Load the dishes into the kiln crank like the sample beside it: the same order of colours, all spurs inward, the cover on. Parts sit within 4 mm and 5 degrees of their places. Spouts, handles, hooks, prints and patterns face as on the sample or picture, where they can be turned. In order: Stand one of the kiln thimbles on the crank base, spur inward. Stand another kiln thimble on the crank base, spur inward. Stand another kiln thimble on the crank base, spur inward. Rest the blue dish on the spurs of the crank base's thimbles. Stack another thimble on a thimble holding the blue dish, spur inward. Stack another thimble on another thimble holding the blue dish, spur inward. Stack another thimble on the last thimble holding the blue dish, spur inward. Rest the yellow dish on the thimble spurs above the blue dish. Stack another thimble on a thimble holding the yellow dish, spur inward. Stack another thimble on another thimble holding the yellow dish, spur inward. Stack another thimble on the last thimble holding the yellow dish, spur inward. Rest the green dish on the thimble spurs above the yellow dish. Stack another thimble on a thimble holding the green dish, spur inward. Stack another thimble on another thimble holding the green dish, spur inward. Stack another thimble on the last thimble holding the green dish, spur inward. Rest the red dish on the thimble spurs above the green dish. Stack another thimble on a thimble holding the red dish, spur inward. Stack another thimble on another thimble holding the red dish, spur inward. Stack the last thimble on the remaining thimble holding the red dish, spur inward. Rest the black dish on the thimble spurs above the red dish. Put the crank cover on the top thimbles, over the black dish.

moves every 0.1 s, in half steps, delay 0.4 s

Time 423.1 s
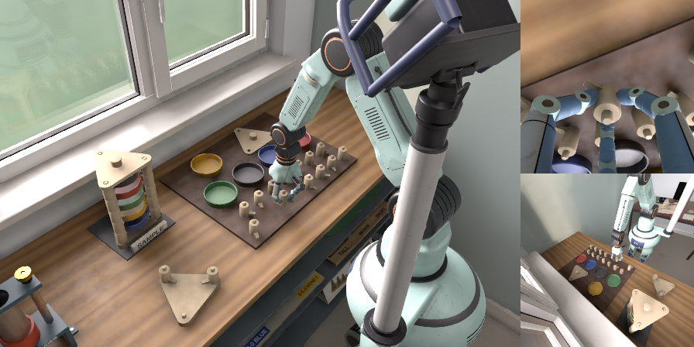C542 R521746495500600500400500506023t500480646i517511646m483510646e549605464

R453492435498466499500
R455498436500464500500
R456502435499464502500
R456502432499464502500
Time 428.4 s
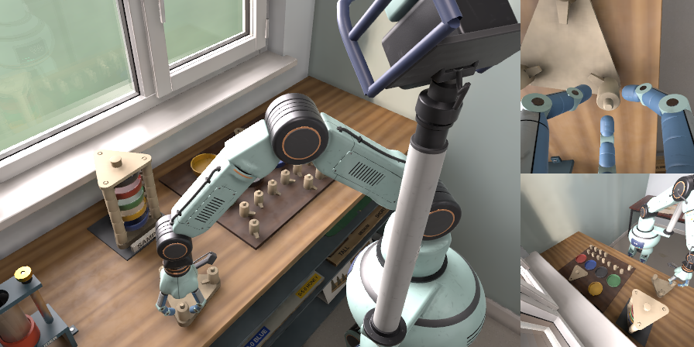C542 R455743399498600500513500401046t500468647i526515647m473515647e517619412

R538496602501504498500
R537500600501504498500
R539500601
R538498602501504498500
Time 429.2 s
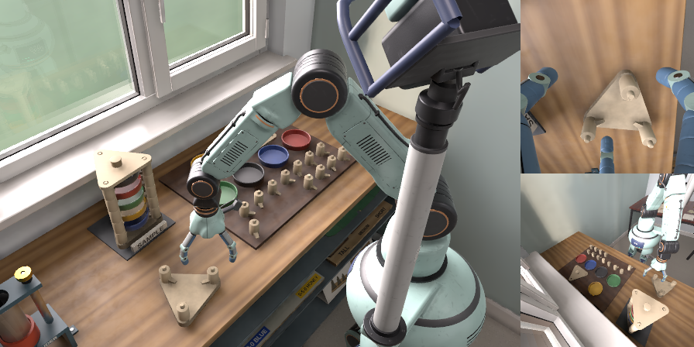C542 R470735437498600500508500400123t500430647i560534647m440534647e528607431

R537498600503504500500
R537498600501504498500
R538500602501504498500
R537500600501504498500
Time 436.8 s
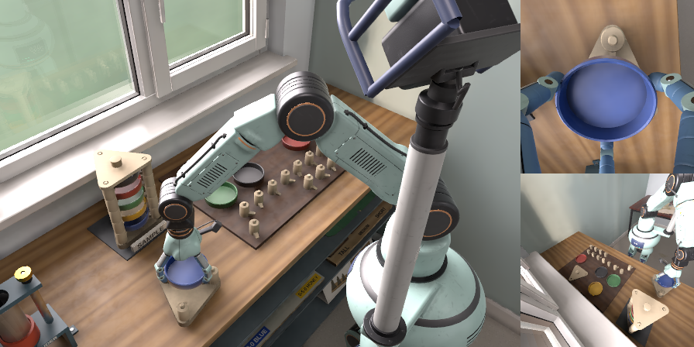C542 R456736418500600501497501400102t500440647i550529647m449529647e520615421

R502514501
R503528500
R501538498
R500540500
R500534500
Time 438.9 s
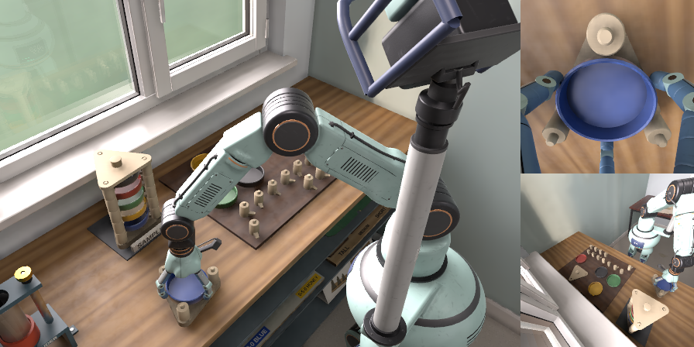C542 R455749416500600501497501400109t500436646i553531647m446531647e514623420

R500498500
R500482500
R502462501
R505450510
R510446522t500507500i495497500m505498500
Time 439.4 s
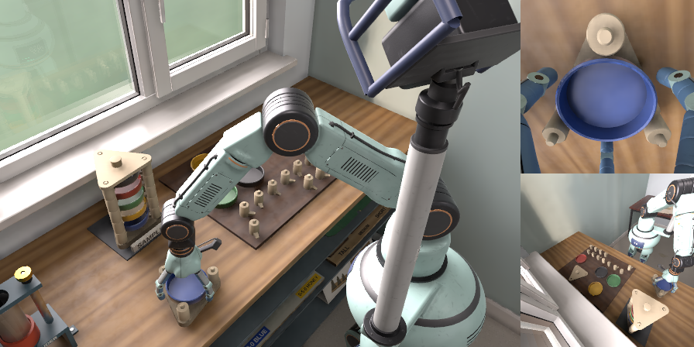C542 R455749416500600501498501400123t500430646i560534647m440534647e514623420

R521452545t500513500i490494500m510495500
R534464567i490494500m510495500
R539480583t500507500i490494500m510494500
R541490590t500504500i490494500m510494500
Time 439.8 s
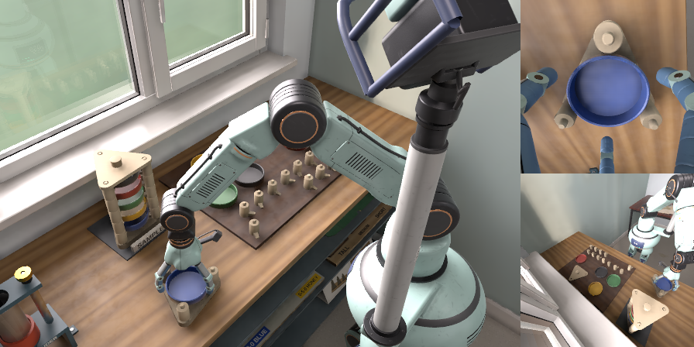C542 R456741418500600501498501400123t500431646i560534647m440534647e517618421

R543496591t500503500i490494500m510494500
R543500594t500505500i490494500m510494500
R543500591t500508500i489494500m510494500
R544500592t500509500i489494500m510494500
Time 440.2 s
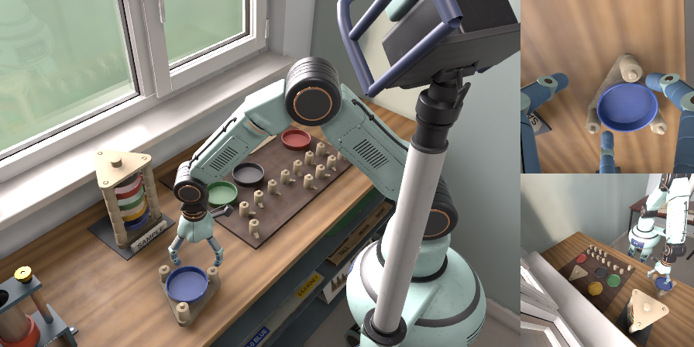C542 R464734433499600500497500400096t500443647i548527647m452528647e524611428

R543500591t500511500i489494500m511494500
R544502592t500512500i491495500m510494500
R544502592t500512500i495497500m505497500
R543502591498500499500t500512500i497498500m504498500
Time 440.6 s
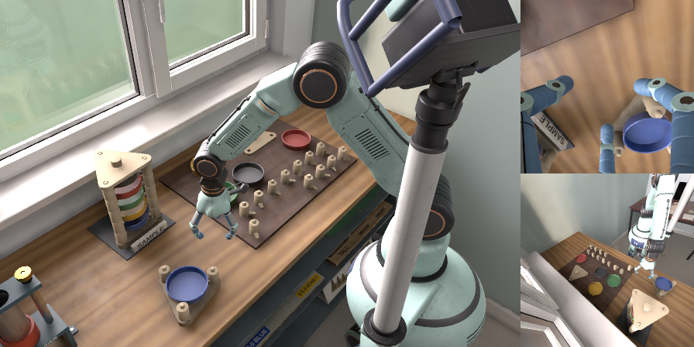C542 R473734453499600500498500400073t500450647i536520647m464521647e530608438

R539508585t500502500i495497499m505497499
R536518574t500504498i491495497m510494497
R524524548t500502499i498499499m502499499
R513524528t500506499i497498499m503498499
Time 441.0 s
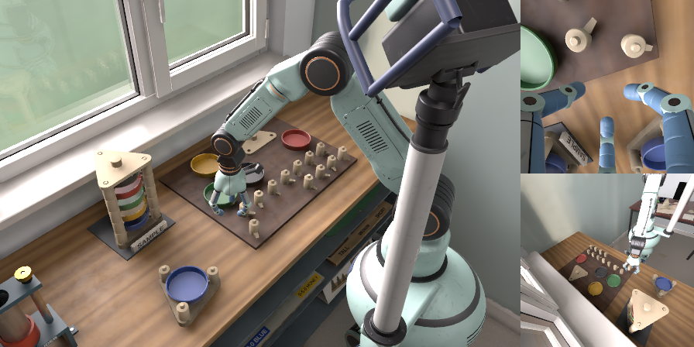C542 R483734474499600500498500400048t500465647i526515647m473515647e535607448

R504516511t500498501i503502501m497502501
Rt500501500i498499500m502499500
Rt500500501i504503501m496502501
hold
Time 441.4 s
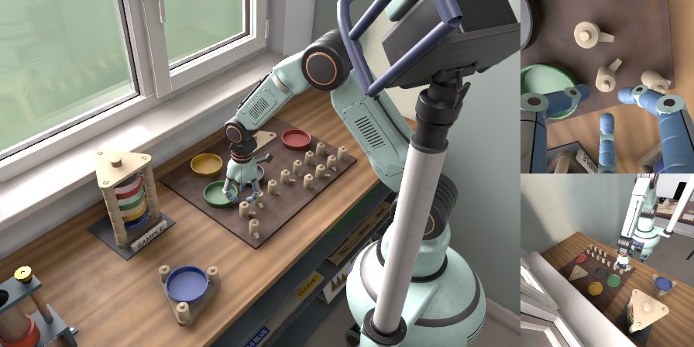C542 R490738487500600499498499400036t500470645i521512645m479512645e537609457

R501502498i504502501
R503514500503502500500
R506526500
R504538498
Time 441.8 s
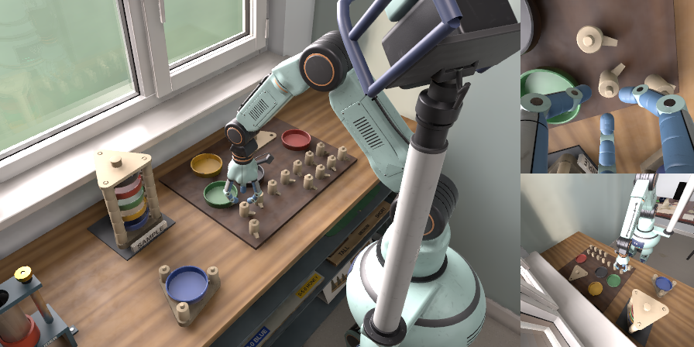C542 R490740488500600499498499400036t500471646i521512645m479512646e536611458

R503546500t500505500i496498500m504498500
R500540500
R500526500t500505500i496498500
R501512498t500505500i496498500m504498500
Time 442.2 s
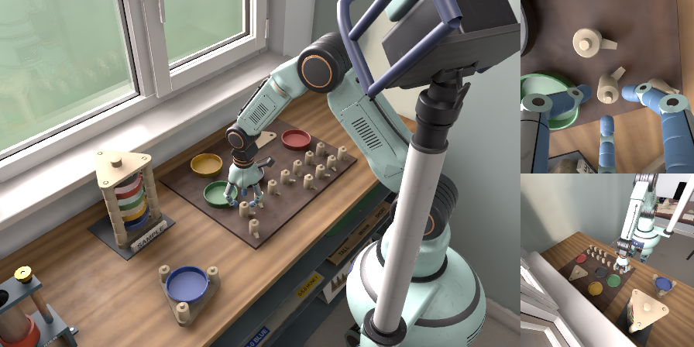C542 R491744488500600500497500400041t500471647i525514646m476514646e535612458

Rt500505500i496498500
R500500500t500505500i496498500m504498500
Rt500501500i499500500m500499500
Rt500509496i489493495m511493495
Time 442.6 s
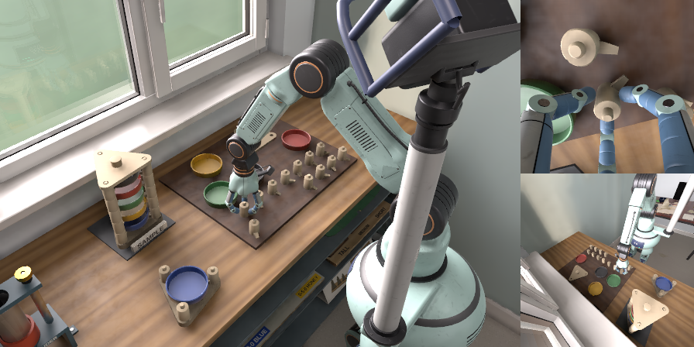C542 R491751488500600500497500400032t500477647i521512646m479512646e532617461

Rt500517491i479487487m521487487
Rt500523487i472483481m529484481
Rm528484481
R500496500m527484482
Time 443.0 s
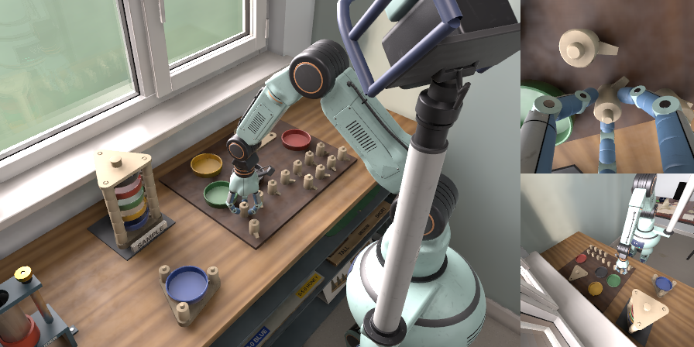C542 R491751488500600500497500400027t500479647i519511647m481511647e532617461

R500480500
R498460499
R497440495
R491428489500502500500
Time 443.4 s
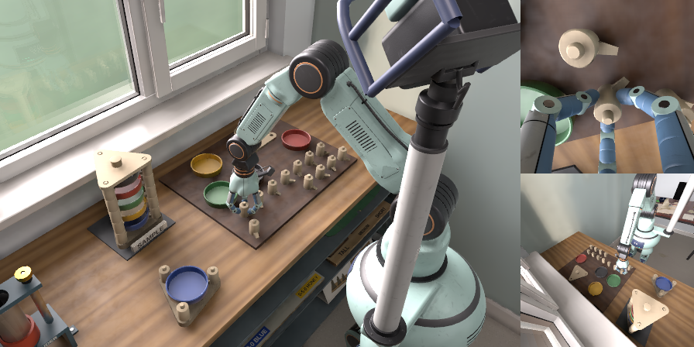C542 R491751488500600500497500400024t500481646i517510646m483511646e532617461

R475430470500506500500
R457440449500508500500
R443458434500512500500
R437474426500512500500
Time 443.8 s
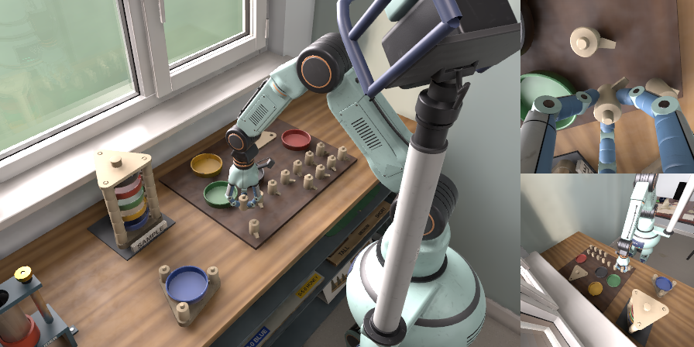C542 R490743488500600500497500400024t500481646i517510646m482511646e535612458

R434484421500512500500
R434490421499512502500
R433492419499514502500
R434492421497514500500
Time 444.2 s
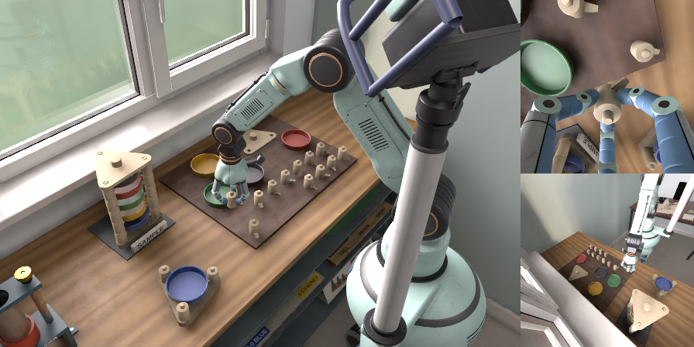C542 R480730475500600501489501401024t500481646i517510646m482510646e537606450

R434492421499512502500
R433492419499512502500
R434492421500512500500
R434494421500512500500
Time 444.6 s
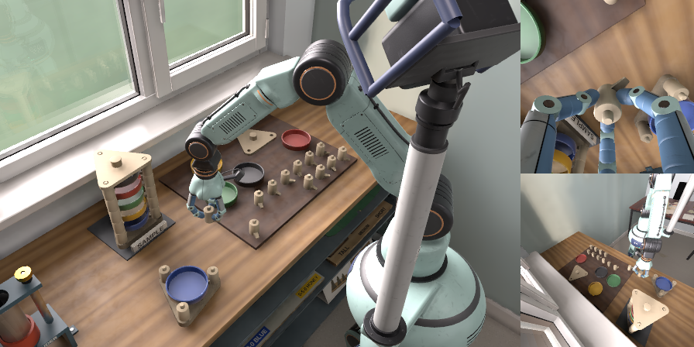C542 R466727458500600501479501402024t500481646i517510646m482510646e530608441

R440498426499510502500
R446502434499508502500
R459506450499506502500
R474512469
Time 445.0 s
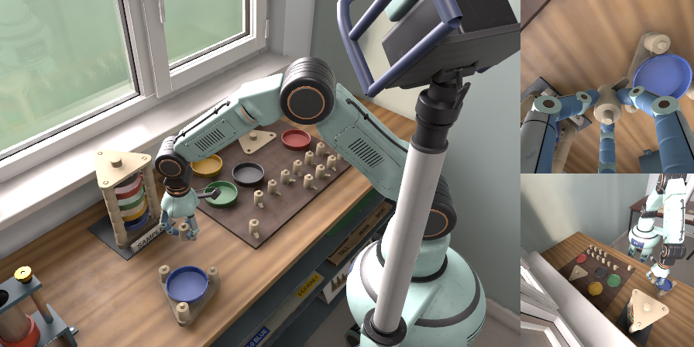C542 R453726442500600501471501404024t500481646i517510646m482510646e523613432

R488508487
hold
hold
hold
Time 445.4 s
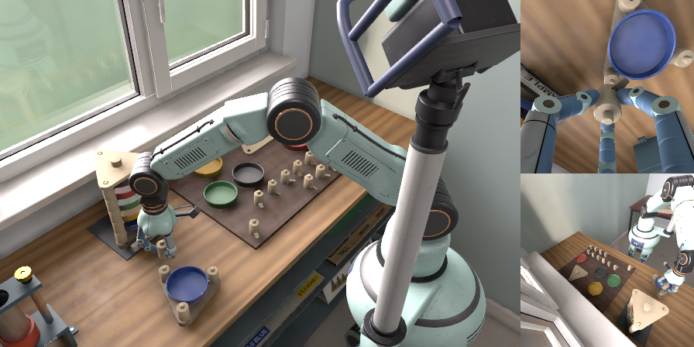C542 R440726427500600501465501406024t500481646i517510646m482510646e516620426

R500516500
R501532498
R503538500499500502500
R501536498
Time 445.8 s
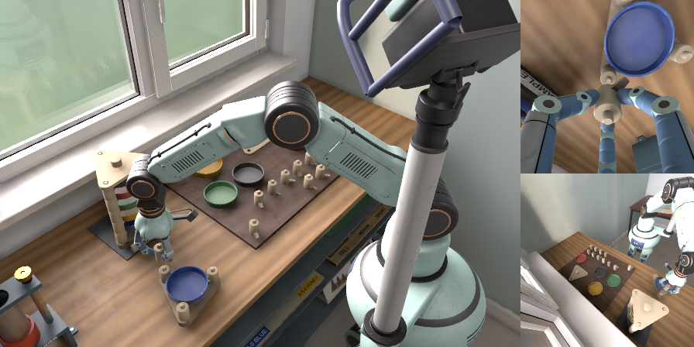C542 R439727426500600501465501406024t500481646i517510646m482510646e515622425

R501530498
R500520500
R500516500
R500514500
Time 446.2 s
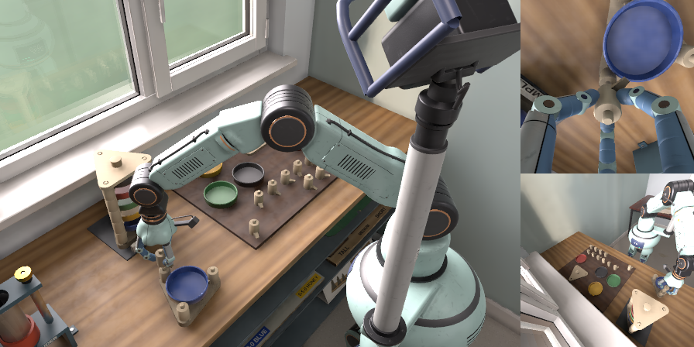C542 R440733426499600500465500406024t500481646i517510646m482510646e513624425

R500510500
hold
hold
Rt500516492i479488487m521488487
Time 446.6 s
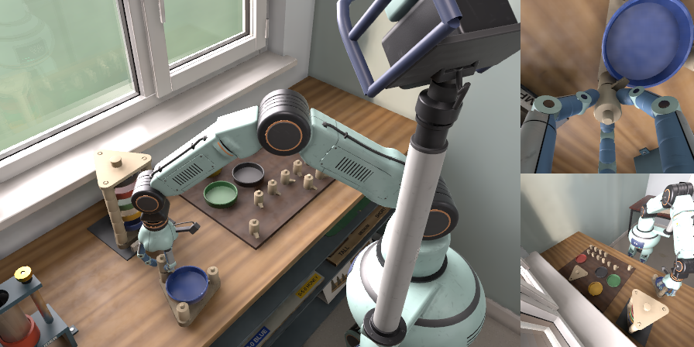C542 R440738426499600500465500406024t500481646i517510646m482510646e512627425

R500504500t500505498i492496497m508495497
R500502500t500499500i501500500m499500500
R500498500t500497500i503501500m498502500
R502480501t500496500i504502500m496502500
R503460503t500493500i506503500m494503500
R512448508500502500500m496502500
R524448518500506500500
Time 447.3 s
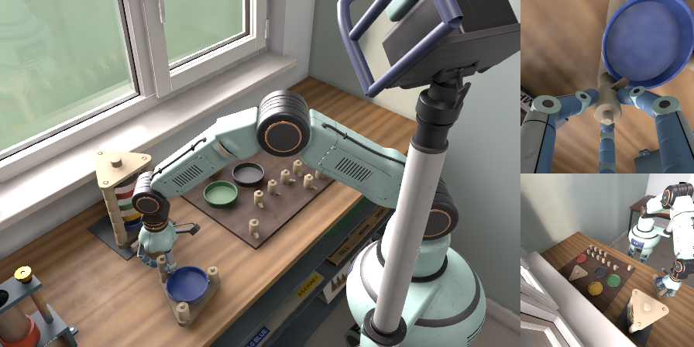C542 R440739426499600500465500406026t500480646i518511646m481511646e511627425

R546458535500514500500
R568472552500524500500
R582488561498530499500
R588498564500532497500
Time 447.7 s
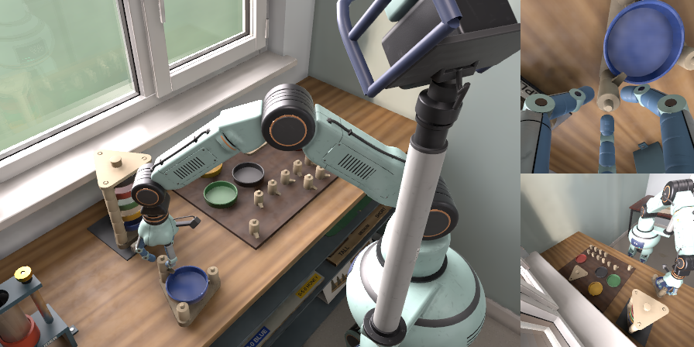C542 R441732427499600500464500407038t500473646i523514646m476514646e515622425

R588504564500532497500
R586508565501532498500
R586512565501532498500
R586516565498532499500
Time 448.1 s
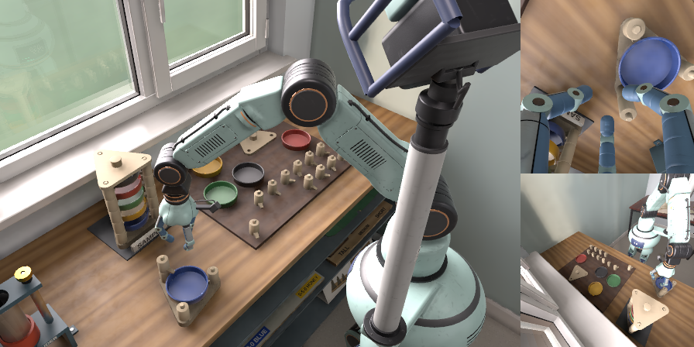C542 R454725437499600500450499414041t500472646i525514646m476514646e524611430

R586520565498532499500
R583524563501532498500
R579532559501528498500
R568538550501522498500
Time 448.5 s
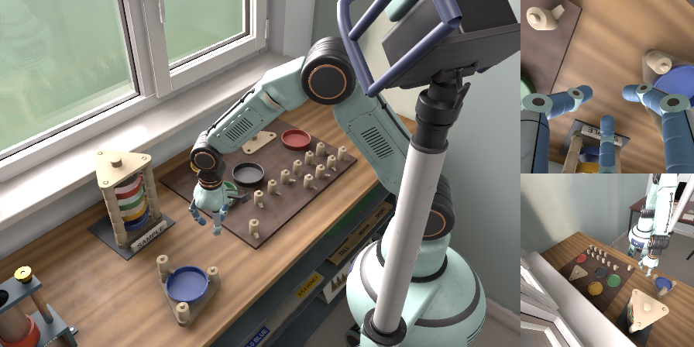C542 R471727449499600500432500426041t500472646i525514646m476514646e534604437

R545538534501514498500
R522534517
R509522505
R502506501500500500500
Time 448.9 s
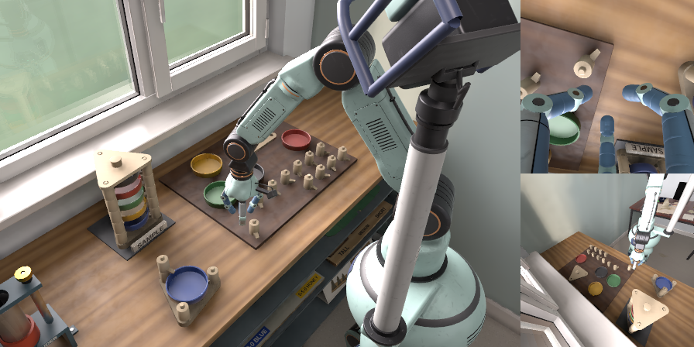C542 R492733465499600500415499447041t500472646i525514646m476514646e541601444

R500500500
hold
R500502500
R500514500
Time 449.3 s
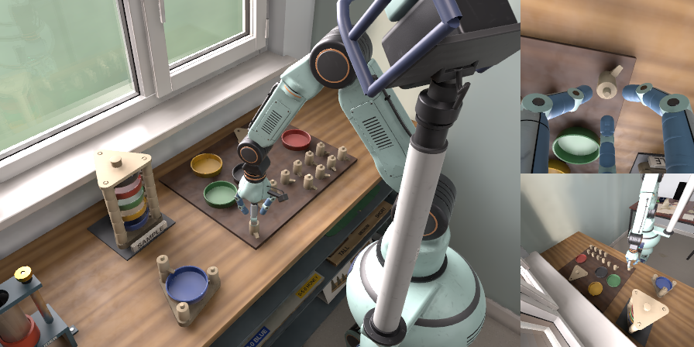C542 R499740470500600500412500452041t500472646i525514646m476514646e540603449

R500528500
R500540503
R500546503t500504500i496498500m504498500
R500538500
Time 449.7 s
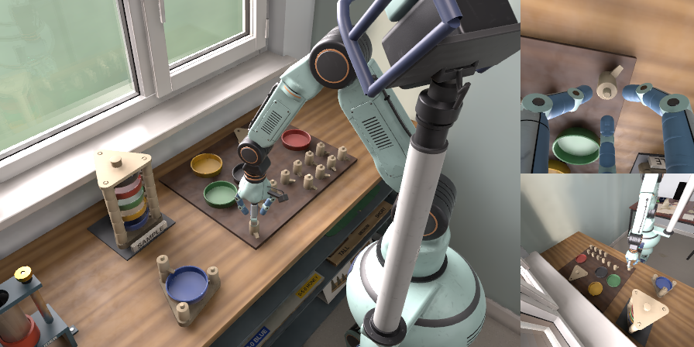C542 R499740470500600500412500452041t500472646i525514646m476514646e540604449

R500526500t500504500
R500514500t500504500i496498500m504498500
Rt500504500i496498500m503498500
Rt500504500i496498500m504498500
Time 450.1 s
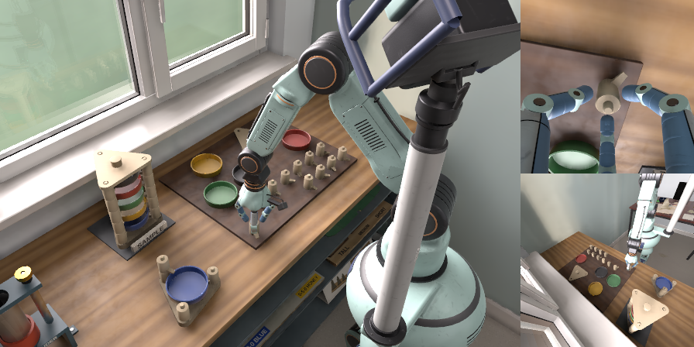C542 R499749470500600500412500452037t500474646i523514646m477513646e535609452

Rt500499500i501500500m504498500
Rt500504499i495496498m505497498
Rt500513494i483490491m516491491
Rt500517492i478488488m519489488
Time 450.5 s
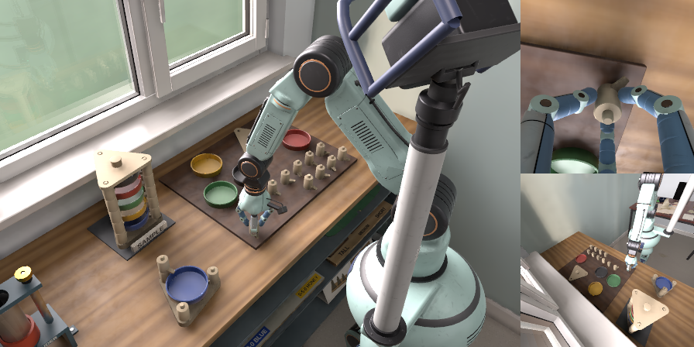C542 R499752470500600500412500452028t500478646i519512647m481511646e533611453

hold
R500496500i480489489
R500480500
R498460499
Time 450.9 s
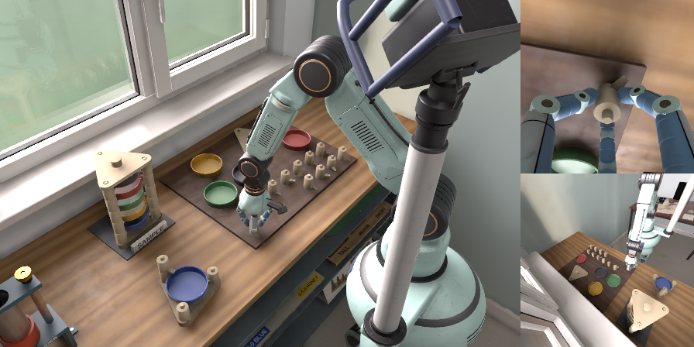C542 R499752470500600500412500452025t500480646i518510646m483510646e533611453

R498436496500504500500
R497422492500510500500t500516492i479488488m519488489
R490428484500520500500t500519491i477486486m521487487
R486446477498530499500t500521489i474485483m524485484
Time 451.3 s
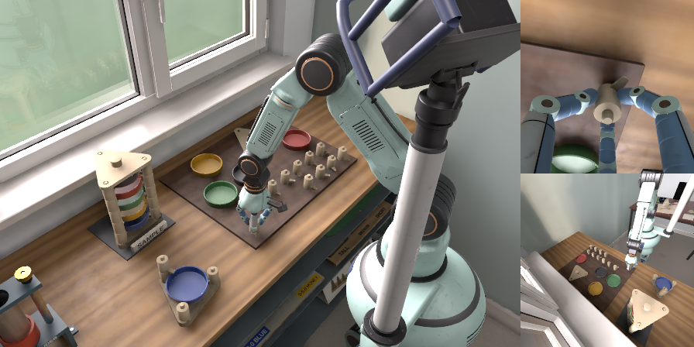C542 R499749470500600500412500452024t500480646i518510646m484510646e534610452

R481462473498534499500t500522488i473484482m525485483
R480470469500536500500
R479476466500536500500
R478478465500536500500
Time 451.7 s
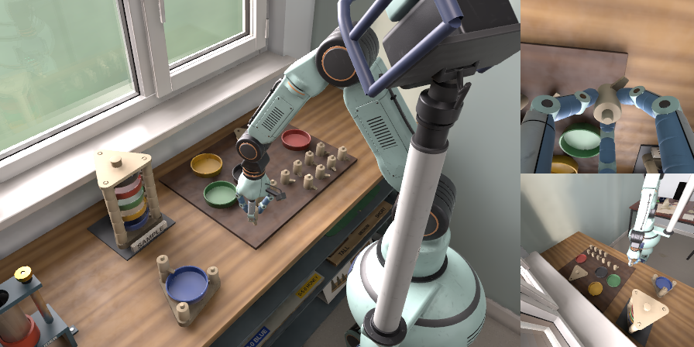C542 R497734467500600500407500462024t500480646i518510646m484510645e542601446

R476484463500536500500
R476486460500536500500
R476488460499536502500
R476488460499536502500
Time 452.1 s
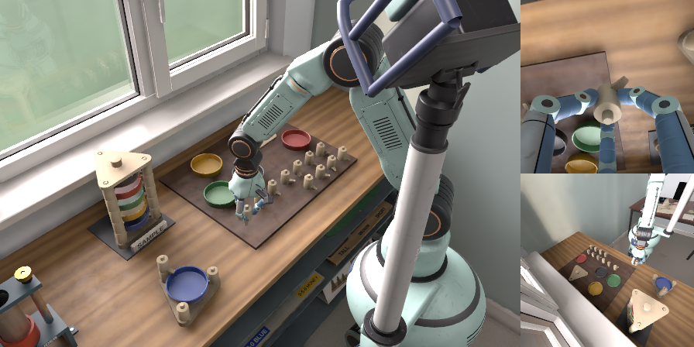C542 R493727460500600500401500489024t500480646i517511646m484510645e544598441

R476490460498536499500
R476490460498536499500
R475492462499536502500
R476494460499536502500
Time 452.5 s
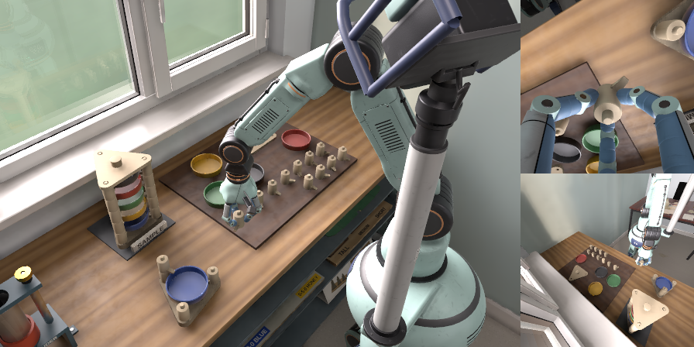C542 R488724452500600501401500517024t500480646i517511646m484510645e544597437

R476496460500534500500
R475496459500534500500
R475498459499536502500
R475500459499536502500
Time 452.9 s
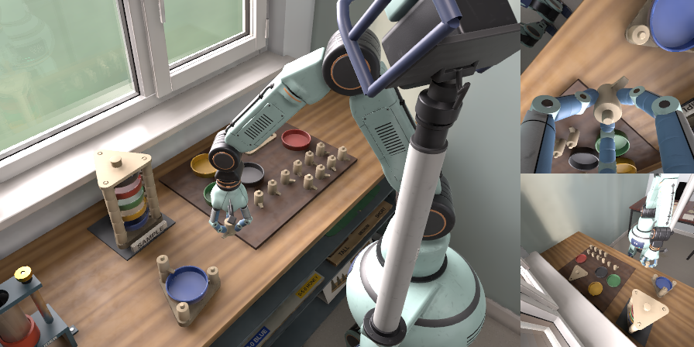C542 R482722443501600500410501543024t500480646i517511646m484510645e542597433

R473508455500534500500
R473514455500530500500
R479522466499518502500
R487526478499508502500
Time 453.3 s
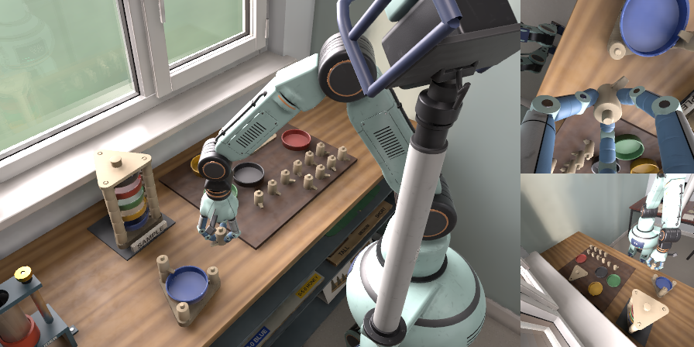C542 R477722434501600500424500566024t500480646i517511646m484510645e539599429

R495518490
hold
hold
hold
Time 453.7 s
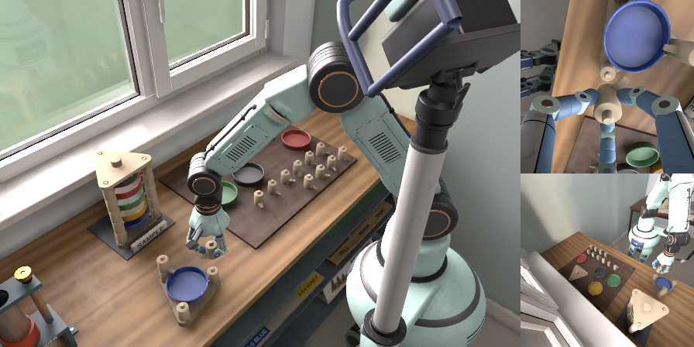C542 R472726426501600500438500578024t500480646i517511646m484510645e534602426

R502516501
R503532503499500502500
R502538501
R502538501
R503532500t500521489i474483482
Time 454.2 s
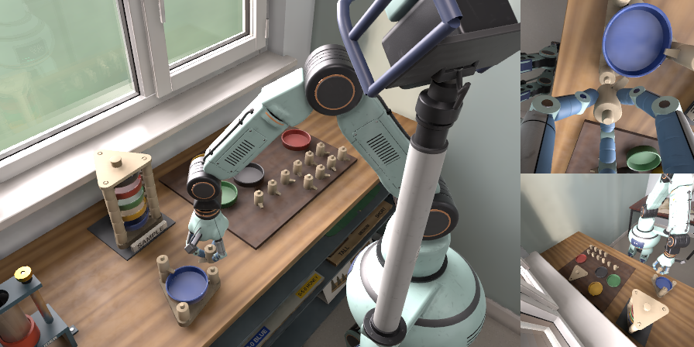C542 R472727425500600500438500578024t500480646i517511646m484510645e533603425

R500522500
R500516500
R500514500
R500510500
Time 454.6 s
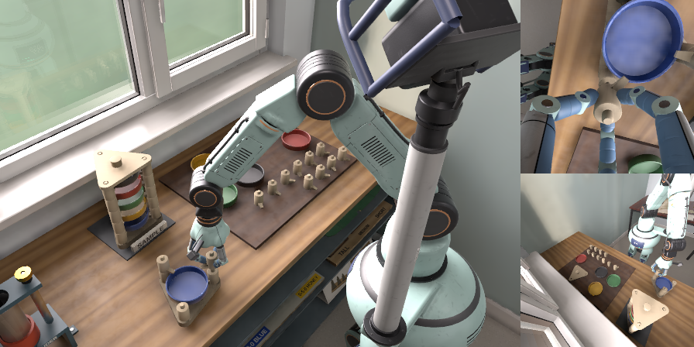C542 R472735426500600499438501578024t500480646i517511646m484510645e529607426

hold
Rm524484484
hold
Rt500516492i479487487m519487488
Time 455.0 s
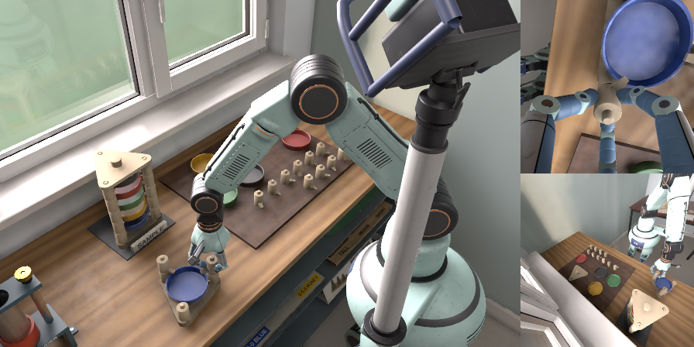C542 R472739426500600499438500578024t500480646i518510646m484510645e526609426

R500502500t500506498i493495497m507496497
R500504500t500499500i501500500m499501500
Rt500497500i503501500m498502500
R500498500t500495500i504502500m496502500
R500482500t500493500i505503500m494503500
R502462501
R506450508500498500500m496502501
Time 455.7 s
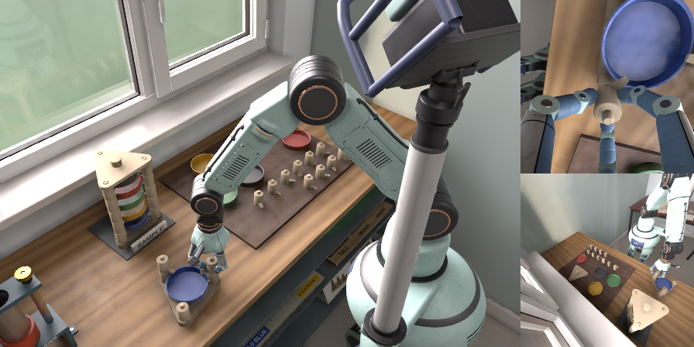C542 R472739426500600499438500578027t500479646i519511646m482511646e526609426

R511448521500496500500t500499501
R523460547500488500500
R534474570500478500500
R542488582500472500500
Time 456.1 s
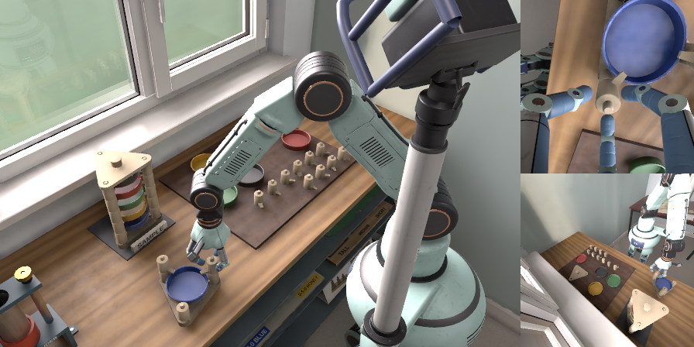C542 R472734426500600499438500578039t500472646i524514646m477514646e528607426

R547500589501470498500
R547506592501470498500
R548508593501468498500
R548508590503468500500
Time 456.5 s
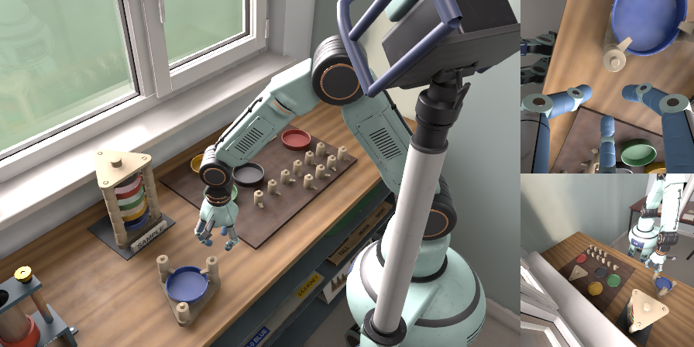C542 R478726437499600499429500570041t500471647i525514646m476514647e536601430

R547508589503468500500
R547510589501468498500
R548510590501468498500
R547508592503468500500
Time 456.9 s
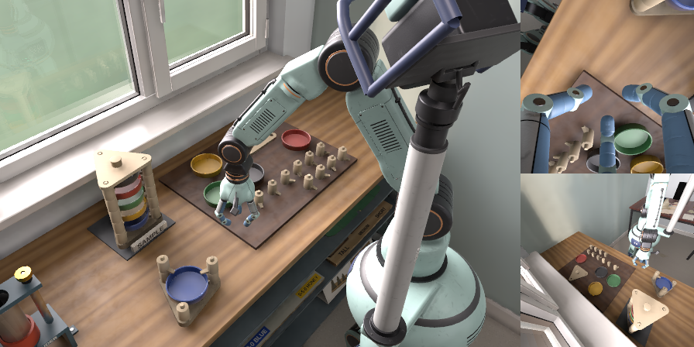C542 R489728457500600499414500551041t500471647i525514646m476514647e542599439

R547508592503468500500
R547510589501468498500
R548510590501468498500
R547510592503468500500
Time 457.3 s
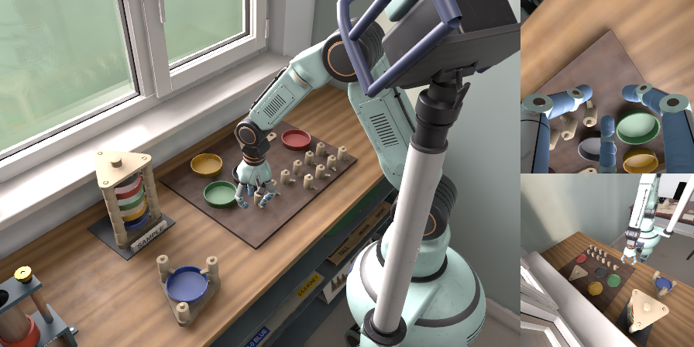C542 R499730477500600499404500529041t500471647i525514646m476514647e545599448

R548510590503468500500
R547510589501468498500
R547512589501470498500
R544518584501474498500
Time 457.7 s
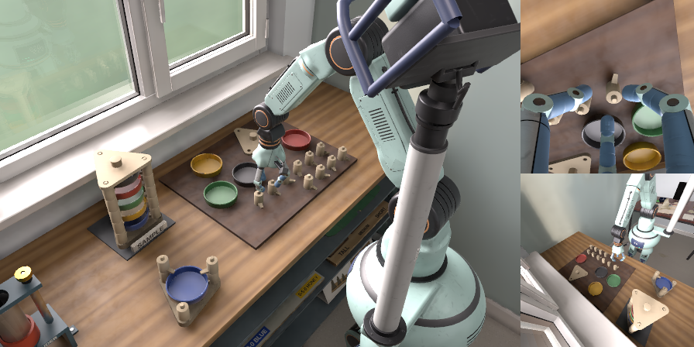C542 R510732497499600499400499505041t500471647i525514646m476514647e549602458

R539524571501478498500
R526528549503486500500
R513526528
R505516510
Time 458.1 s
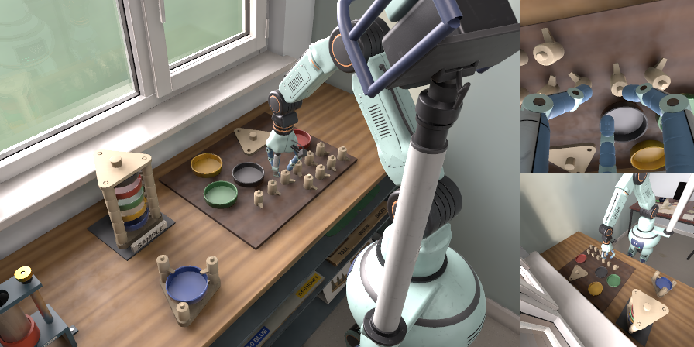C542 R520734517500600499402499482041t500471647i525514646m476514647e553606469

R502506501
hold
hold
R497514497500508500500
